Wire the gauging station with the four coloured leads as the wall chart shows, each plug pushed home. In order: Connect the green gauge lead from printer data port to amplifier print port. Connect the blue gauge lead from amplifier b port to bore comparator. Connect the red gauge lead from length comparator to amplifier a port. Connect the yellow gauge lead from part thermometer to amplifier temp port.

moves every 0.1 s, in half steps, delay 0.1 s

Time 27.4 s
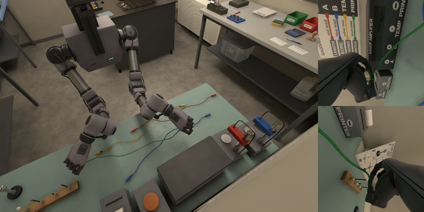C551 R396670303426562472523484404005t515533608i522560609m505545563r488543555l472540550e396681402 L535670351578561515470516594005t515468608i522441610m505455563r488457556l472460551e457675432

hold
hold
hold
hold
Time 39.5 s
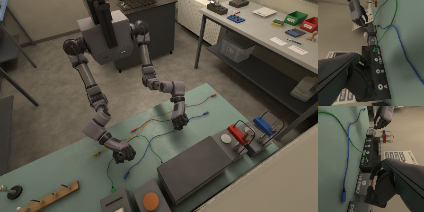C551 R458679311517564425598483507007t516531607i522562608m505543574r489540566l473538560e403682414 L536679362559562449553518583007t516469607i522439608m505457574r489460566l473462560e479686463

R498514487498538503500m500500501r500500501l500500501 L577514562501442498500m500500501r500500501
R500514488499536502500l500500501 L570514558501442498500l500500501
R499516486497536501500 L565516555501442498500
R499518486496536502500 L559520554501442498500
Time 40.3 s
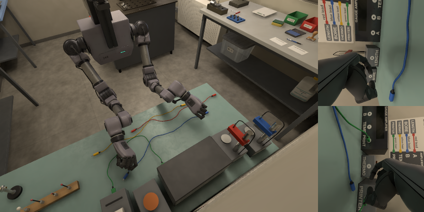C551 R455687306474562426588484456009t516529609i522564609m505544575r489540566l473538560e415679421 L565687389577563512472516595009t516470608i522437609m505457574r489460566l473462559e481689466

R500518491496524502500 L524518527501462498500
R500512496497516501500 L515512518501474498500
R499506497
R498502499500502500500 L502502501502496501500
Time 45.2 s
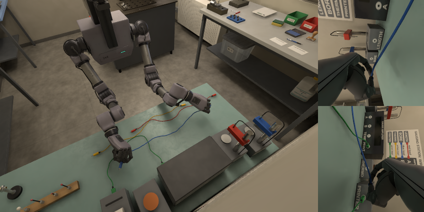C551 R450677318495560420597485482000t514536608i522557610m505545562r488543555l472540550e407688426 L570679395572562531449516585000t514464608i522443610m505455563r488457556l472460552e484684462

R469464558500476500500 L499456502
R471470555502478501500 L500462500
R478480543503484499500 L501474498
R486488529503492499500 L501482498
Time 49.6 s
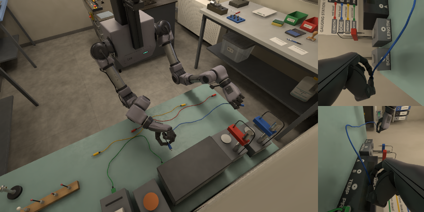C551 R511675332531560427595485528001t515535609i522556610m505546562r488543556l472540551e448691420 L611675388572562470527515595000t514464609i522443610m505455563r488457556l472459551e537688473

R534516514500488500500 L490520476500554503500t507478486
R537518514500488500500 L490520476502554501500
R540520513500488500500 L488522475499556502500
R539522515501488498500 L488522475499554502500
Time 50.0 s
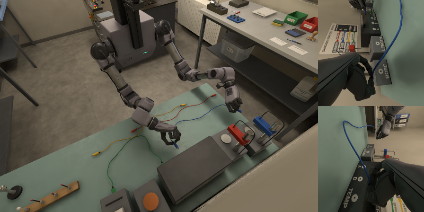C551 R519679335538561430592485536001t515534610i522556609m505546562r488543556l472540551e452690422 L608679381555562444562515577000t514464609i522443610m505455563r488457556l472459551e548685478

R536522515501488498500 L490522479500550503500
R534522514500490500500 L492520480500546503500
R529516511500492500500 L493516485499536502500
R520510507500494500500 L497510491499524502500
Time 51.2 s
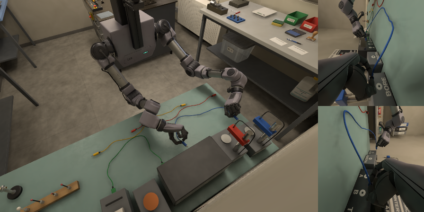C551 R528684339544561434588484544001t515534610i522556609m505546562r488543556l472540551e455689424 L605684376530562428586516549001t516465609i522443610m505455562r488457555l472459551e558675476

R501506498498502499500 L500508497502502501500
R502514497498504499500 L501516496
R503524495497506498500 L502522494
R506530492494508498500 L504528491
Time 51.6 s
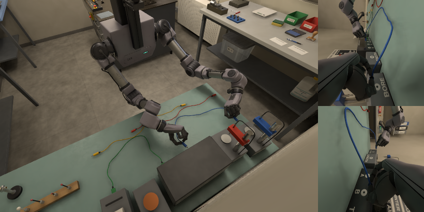C551 R528688338542559431590484541001t515534610i522556609m505546562r488543556l472540551e454690425 L605688375529563428586516548001t516465609i522443610m505455562r488457555l472459551e558675475

R507530493496508499500 L505528489503500500500
R509522491497506498500 L505522489
R505510489 L505510489
R505504489 L505506489
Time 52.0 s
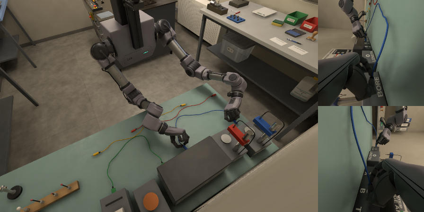C551 R529692336540557428591484539001t515534610i522556609m505546562r488543556l472540551e454691427 L606692373529564428586515548001t516465609i522443610m505455562r488457555l472459551e557673472

R507502490 L504502488
R507500493 L502498490
R505498493 L503498492
R503500495 L502500494
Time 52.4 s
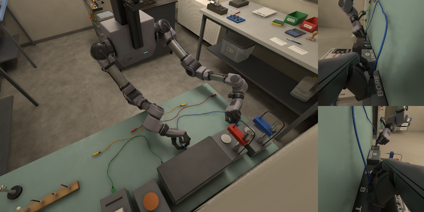C551 R531692334540557428591484539001t515534610i522556609m505546562r488543556l472540551e455690425 L607692371529564428586515548001t516465609i522443610m505455562r488457555l472459551e558670470

R500500493 L505498496
R500496490t503514491i499489493 L508498496
R505494486t504517490i499487492 L510496490
R513492482t504520488i499484490 L507494480t502487493i499511493m500500501r500500501
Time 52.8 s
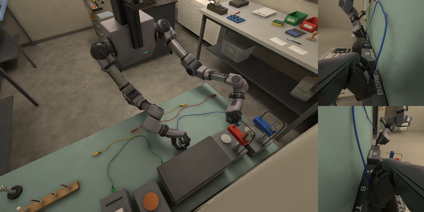C551 R530692333540557429591484539002t515534610i522555608m505546562r488543556l472540551e455689424 L607692370528564429586515548001t516465609i522443609m505455562r488457555l472459551e559668469

R517492475t504522487i499483490 L509492472498500499500t503485492i499513492
R519490469t504525485i499482489 L513490470t502483491i499515491
R521488470i499482489 L514486473t503480489i499517489
Rt504526486i499484491 L513486475t502478488i498518488
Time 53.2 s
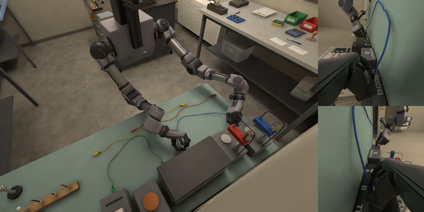C551 R530692332540558429591484538003t515531609i521552605m505546562r488543556l472540551e455688422 L608693369528564429586515548002t517466609i522444609m505455563r488457556l472459551e559664466

R521488473t503524488i499487494m500499501 Lt503476486i499520486
R519488477t503521491i499491497r500499501l500500501
R516490484t502518493i499493499m500499502r500499502l500499502 L506492487
R513494492t502519492m500500502r500499502 L503494495
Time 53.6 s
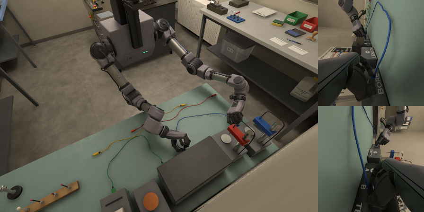C551 R531692332540557429591484538003t515530609i521551604m505544564r488543557l472540552e455688422 L608692368529564429586515548001t516465609i522444609m505455563r488457556l472459551e559664466

L501496496
R512496489t503520491i499492497m500500501 L502496494
hold
Rt503522490i499491496
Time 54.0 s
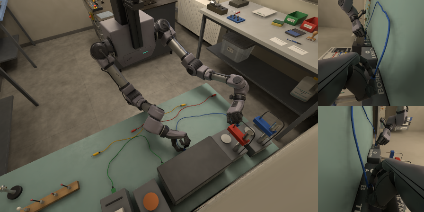C551 R531692332540557428591484538003t515530609i521551605m505544565r488542558l472539553e455689423 L608692368529564429586515548001t516465609i522444609m505455563r488457556l472459551e559666467

hold
Rt503523489i499490495
hold
Rt503524488i499489495
R511494491
R504496501t504525487i499488494m500500499r500500499l500500499
R498498513
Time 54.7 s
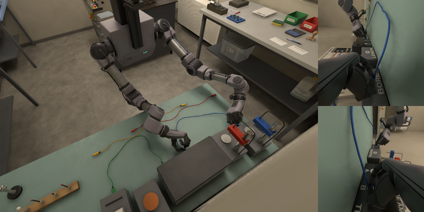C551 R531692333540557428591484538002t514531610i521552607m505544565r488542558l472539552e455689424 L608692368529564429586515548001t516465609i522444609m505455563r488457556l472459551e559666467

R494500515t505526486i499486491l500501499
R491498513502498501500m500500499
R491490513503496502500t504520489i499487492m500501498r500501499l500501499
R490480515503494502500t503516492i499491495r500501498
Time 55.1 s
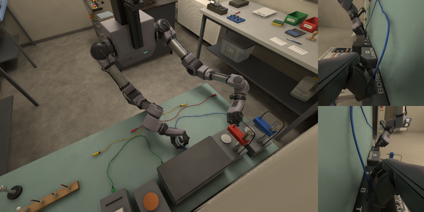C551 R529691337541558430590484540001t514533611i521553609m505545563r488542557l472540551e454691426 L608692368529564429586515548001t516465609i522444609m505455563r488457556l472459551e559666467

R492472511503494502500r500501499
R494468505503494502500
R500472500503496502500i499490494 Lt504476484
R501482498
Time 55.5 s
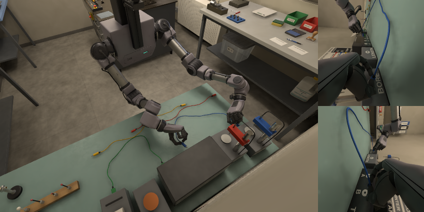C551 R528685339543560433589485543001t514533610i521554610m505545562r488543556l472540551e455690425 L608692368529564429586515548001t516465609i522444609m505455563r488457556l472459551e559666467

R501488498
R500494497500498500500
hold
hold
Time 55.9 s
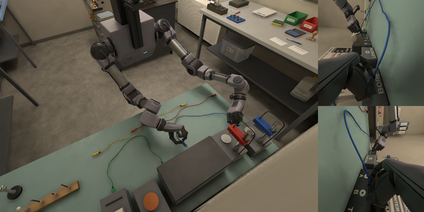C551 R527684339543561433589485543001t514534610i521554610m505545562r488543556l472540551e455689424 L608692368529564429586515548001t516465609i522444609m505455563r488457556l472459551e559666467

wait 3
R502498494
hold
hold
R500498497
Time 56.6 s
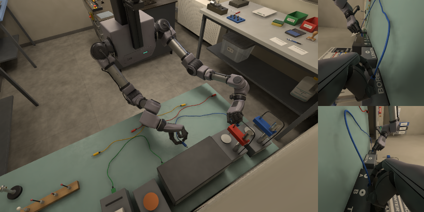C551 R528684339543561433589485543001t514534610i521554610m505545562r488543556l472540551e455689423 L608692368529564429586515548001t516465609i522444609m505455563r488457556l472459551e559666467

hold
L501496496
L495498507
L489500519
L487504522
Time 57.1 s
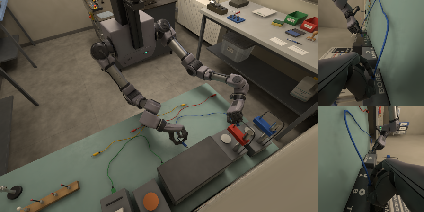C551 R528683338543560433589485543001t514534610i521554610m505545562r488543556l472540551e455689423 L607692370529563428586515548000t514465609i522444610m505455563r488457556l472459551e558670470

L489500519t505478486i499518487
L492490519t505480488i499516489
L492480519t504485491i499512493m500500499r500499499l500500499
L493474517t504489493i499509495
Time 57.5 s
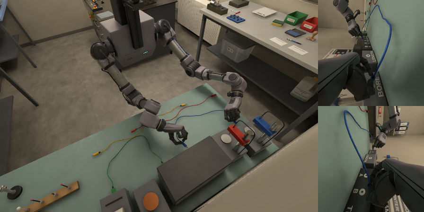C551 R528684338543561433589485543001t514534610i521554610m505545562r488543556l472540551e455689423 L605689375529563428586515548000t513464609i522444610m505455562r488456555l472459550e557674474

L495470511498500499500
L499474504
L500484500
L500490500
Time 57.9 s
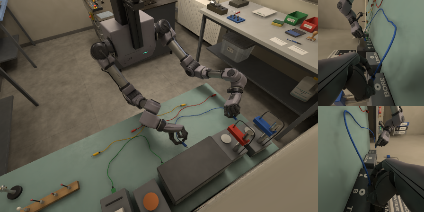C551 R528684338543560433589485543001t514534610i521554610m505545562r488543556l472540551e455689423 L604685376529563428586515548000t514465609i522444610m505455562r488456555l472459550e558675475

hold
hold
hold
hold
R494508498 L497508505
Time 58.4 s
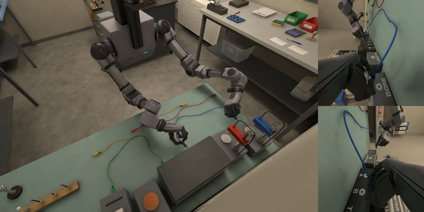C551 R528684338543561433589485543001t514534610i521554610m505545562r488543556l472540551e455689423 L604684376529563428586515548000t514465609i522444610m505455562r488456555l472459550e558675475

R487518494 L493518510500498500500
R483532493 L491532513499496502500
R481544492501498498500 L490542515499496502500
R485552494 L492550511
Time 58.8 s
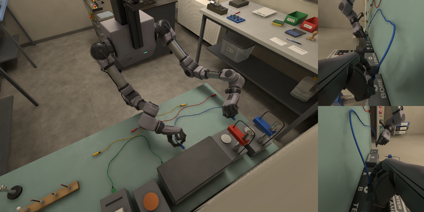C551 R524690337544561434588484544001t514534610i522554610m505545562r488543556l472540551e450692423 L603691379530563428585516550000t514465609i522444610m505455562r488456555l472459550e556680479

R491552496500498500500 L495550507500498500500
R497540498 L498542503500498500500
R498528499 L499528502500498500500
R500514500 L500514500
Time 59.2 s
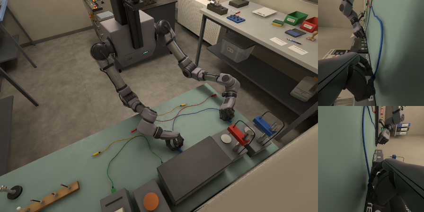C551 R523699336544561434588484545001t514534610i522554610m505545562r488543556l472540551e447694424 L602699380531563429584516551000t514465609i522444610m505455562r488456555l472459550e554683481

hold
hold
Lt504489494i499509494m500500501r500501501l500500501
Lt504488493i499511493
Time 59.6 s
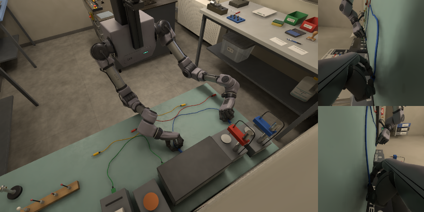C551 R523700336544560434588484545001t514534610i522554610m505545562r488543556l472540551e447694424 L602700379531563429584516551000t514464608i522444610m505455562r488456555l472459550e553683481

Lt505485492i499513492
R499500502 Lt505483490i499515490
R499502504 Lt506481489i499517489
Lt506479487i499518487
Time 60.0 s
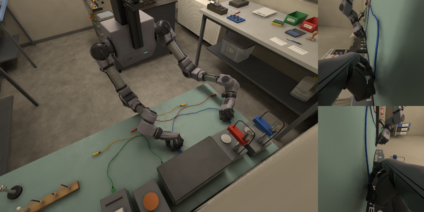C551 R523700337544560434588484545001t514534610i522554610m505545562r488543556l472540551e447694424 L602700379531563429584516551000t514464609i522444610m505455563r488457556l472459551e553683481

Lt506477486i498520485
R500500500
Lt507477485
Rt502508497i500494497 Lt504488493i499511493
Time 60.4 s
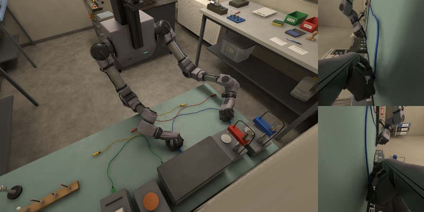C551 R523700337544560434588484545001t514534610i522554610m505545562r488543556l472540551e447694424 L602700379531563429584516551000t513464609i522443610m505455563r488457556l472459551e553683481

Rt500500501i500499500 Lt501500500i500501500
Rt500499500i500501500 Lt500501500i500499500
Lt500501500
Rt500498500i500502500 Lt500502500i500498500
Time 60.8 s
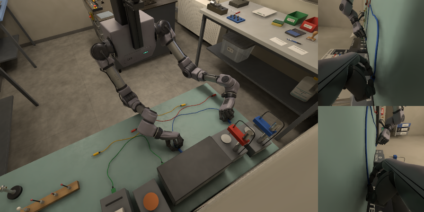C551 R523700337544561434588484545002t514533611i522555610m505545562r488543556l472540551e447694424 L602700380531563429584516551002t514465609i522443610m505455563r488457556l472459551e553683481

Rt501497499i501505500m500499505r500498504l500498503 Lt500502500i500498500
Rt501495498i501508499m500499506r500499505l500499504 Lt500506500i500495500
Rt501495498i501508499m500500506r500499505l500499504 Lt501506500i501494500m500501505r500502505l500502504
Rt501498499m500500506r500499505l500499505 Lm500502507r500503506l501503505
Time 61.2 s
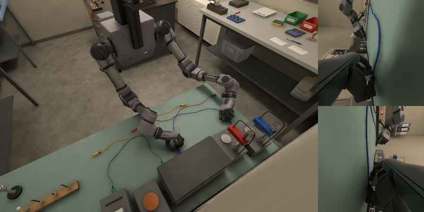C551 R523700337544561434588484545011t515528609i522564609m505545569r488542561l473539555e447694424 L602700380531563429584516551010t514471609i522437610m505456566r488459559l472461553e553683481

Ri500502500m500499505r500499505 Lt501502500m500502508r500502507l501502506
Rm500499504r500499504l500499503 Lt501500500m500500506r500501505l500501505
Lr500500504
Rl500500501 Lm500499502
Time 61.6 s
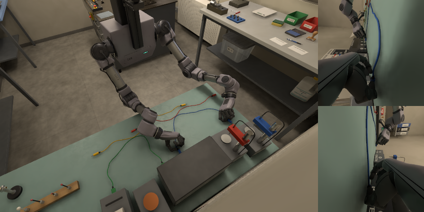C551 R523700337544561434588484545011t516528609i522565609m505543574r489540566l473538559e447694424 L602700380531563429584516551011t515472609i522436610m505457573r489460565l473462559e554683481

Rl500500501 Ll500500501
Lm500500501
hold
R500496500500496500500 L500494500
R501486498500490500500 L500486500500502500500
R502474494500482500500 L501474498498504499500
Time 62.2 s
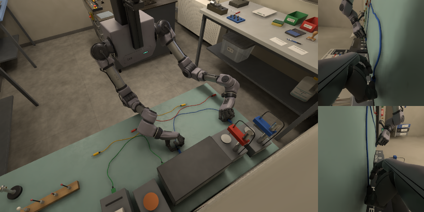C551 R523699337547561435586484548011t516528609i522565609m505543574r489540566l473538560e446694423 L602698380531563429585516551011t515472609i522436610m505456574r489460566l473462560e554682481

R505462486500474500500 L503462495498506499500
R504460483500474500500 L506460492500506500500
R506468485501480498500 L506470492500504500500
R504482491501486498500 L502482497500504500500
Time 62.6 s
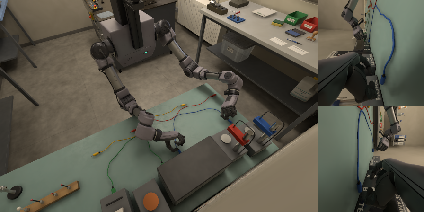C551 R525691334557560444577484562011t516528609i522565609m505543574r489540566l473538560e445688412 L603691378529562427587516547011t515472609i522436610m505456574r489460566l473462560e556679479

hold
R500498500
hold
hold
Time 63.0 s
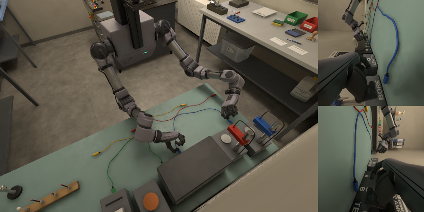C551 R525690334559560446575484564011t516528609i522565609m505543574r489540566l473538560e444687410 L603690378528562427587516546011t515472609i522436610m505456574r489460566l473462560e557678479

hold
R501504498502504501500 L501504498500498500500
R502508497502510501500 L503508500500494500500
R505514496500516500500 L503512500500492500500
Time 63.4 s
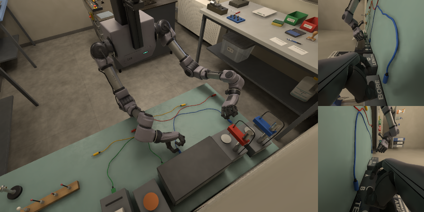C551 R525691333557561444577484561011t516528609i522565609m505543574r489540566l473538560e445687411 L603691378529562427586516548011t515472609i522436610m505456574r489460566l473462560e556679479

R505518496500522500500 L503518500500490500500
R505522496499524502500 L503524500500488500500
R504526498499524502500 L503526500500486500500
R501530498498524499500 L503528500500486500500
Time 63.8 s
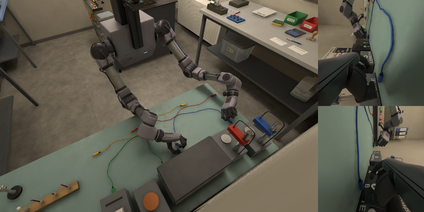C551 R526696332546561436587484547011t516528609i522565609m505543574r489540566l473538560e448690417 L604696378535562430582516555011t515472609i522436610m505456574r489460566l473462560e553682480

R501532498498524499500 L500532500500488500500
R500528500499520502500 L498528499500490500500
R502520501499514502500 L500520500
L500508500500498500500
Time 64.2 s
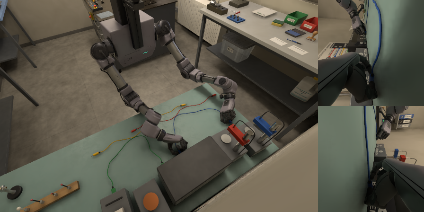C551 R526701331537561429592484535011t515528608i522564609m505543574r489540566l473538560e451692424 L604701378540562433578516561011t515472609i522436609m505456574r489460566l473462560e550685481

L502508501501498498500
hold
Ri500501501
Ri500501502
Lt501501500i500499501
hold
Rt501500500
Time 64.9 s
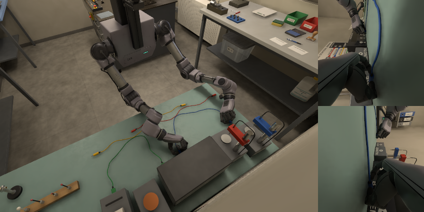C551 R526701331536560429593484534010t515528608i522564609m505543574r489540566l473538560e451692425 L605701378541562433577516562010t515471608i522436609m505456574r489460566l473462560e550685481

Rt501502500i500499501 Lt501499500i500500501
R497510500t501505500i500496501 Lt501495500i500504501
Rt500505500 L500508503t500495500
R497510500502500501500i500495501
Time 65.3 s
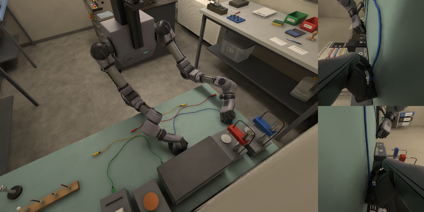C551 R526701331537560429593484534006t516532609i522562609m505543574r489540566l473538560e451692425 L605701378541562433577516562006t516468608i522438609m505456574r489460566l473462560e550685481

Rt500503500i500495500 Lt500498500i500505500
Ri499495500
Rt500503500i499495500 L499510504t500498500i499505500
Rt501502499i500497499 Lt500497500i500505500
